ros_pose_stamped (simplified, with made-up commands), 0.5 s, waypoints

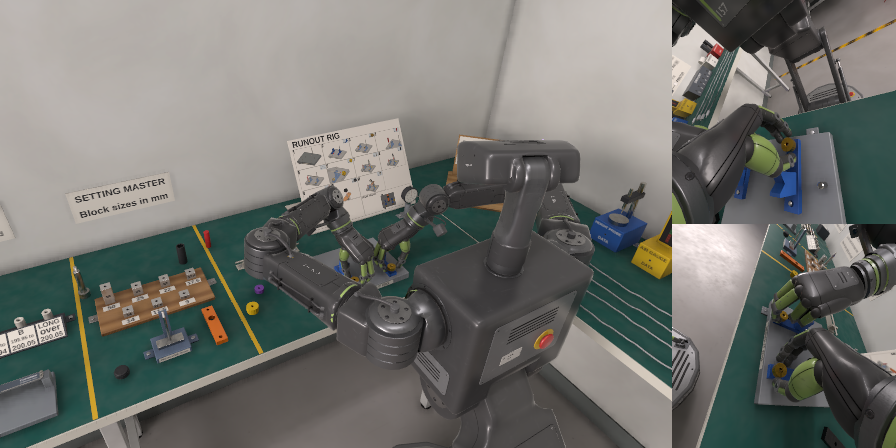R 409 -62 48, -1 0 -100, 32 95 0, 25, tips 14 27 124, 24 66 125, 7 66 125, -10 43 56, -22 42 51. L 410 57 49, -1 0 -100, 92 40 0, 24, tips 15 -28 124, 25 -68 126, 6 -65 125, -10 -43 56, -22 -41 51. Base. Camera -386 585 882, 71 -42 -57, -49 -87 2
right_pose: {position: {x: 0.4086, y: -0.0619, z: 0.0483}, orientation: {x: -0.161, y: -0.987, z: 0.001, w: 0.004}}
right_gripper: {position: 0.0246}
right_thumb: {thumb_x: 0.0139, thumb_y: 0.0267, thumb_z: 0.1240}
right_index: {index_x: 0.0239, index_y: 0.0662, index_z: 0.1248}
right_middle: {middle_x: 0.0066, middle_y: 0.0663, middle_z: 0.1245}
right_ring: {ring_x: -0.0101, ring_y: 0.0434, ring_z: 0.0558}
right_little: {little_x: -0.0218, little_y: 0.0416, little_z: 0.0511}
left_pose: {position: {x: 0.4103, y: 0.0572, z: 0.0494}, orientation: {x: -0.547, y: -0.837, z: 0.001, w: 0.003}}
left_gripper: {position: 0.0243}
left_thumb: {thumb_x: 0.0148, thumb_y: -0.0275, thumb_z: 0.1242}
left_index: {index_x: 0.0246, index_y: -0.0681, index_z: 0.1257}
left_middle: {middle_x: 0.0058, middle_y: -0.0655, middle_z: 0.1248}
left_ring: {ring_x: -0.0100, ring_y: -0.0426, ring_z: 0.0563}
left_little: {little_x: -0.0219, little_y: -0.0413, little_z: 0.0511}
base: {forward: 0.0000, left: 0.0000, turn_left: 0.000}

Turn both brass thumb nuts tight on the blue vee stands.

right_pose: {position: {x: 0.4092, y: -0.0619, z: 0.0484}, orientation: {x: 0.245, y: -0.969, z: 0.001, w: 0.002}}
right_gripper: {position: 0.0294}
right_thumb: {thumb_x: 0.0148, thumb_y: 0.0242, thumb_z: 0.1240}
right_index: {index_x: 0.0239, index_y: 0.0682, index_z: 0.1248}
right_middle: {middle_x: 0.0066, middle_y: 0.0689, middle_z: 0.1255}
right_ring: {ring_x: -0.0100, ring_y: 0.0419, ring_z: 0.0625}
right_little: {little_x: -0.0218, little_y: 0.0394, little_z: 0.0552}
left_pose: {position: {x: 0.4098, y: 0.0584, z: 0.0488}, orientation: {x: -0.137, y: -0.991, z: 0.000, w: 0.002}}
left_gripper: {position: 0.0304}
left_thumb: {thumb_x: 0.0148, thumb_y: -0.0245, thumb_z: 0.1242}
left_index: {index_x: 0.0239, index_y: -0.0691, index_z: 0.1256}
left_middle: {middle_x: 0.0058, middle_y: -0.0688, middle_z: 0.1249}
left_ring: {ring_x: -0.0099, ring_y: -0.0403, ring_z: 0.0633}
left_little: {little_x: -0.0210, little_y: -0.0396, little_z: 0.0573}
base: {forward: -0.0001, left: 0.0000, turn_left: 0.000}
